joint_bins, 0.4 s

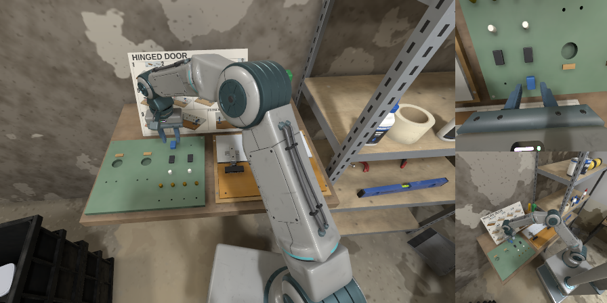R joints -33 43 23 77 -17 64 45, 472 441 42, 0 0 -100, -23 97 0, 38. Torso joints 444. Base. Camera -1 162 586, 63 10 -77, 16 -99 0

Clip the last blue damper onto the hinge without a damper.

128 130 127 130 127 124 129 88 128 128 128 128
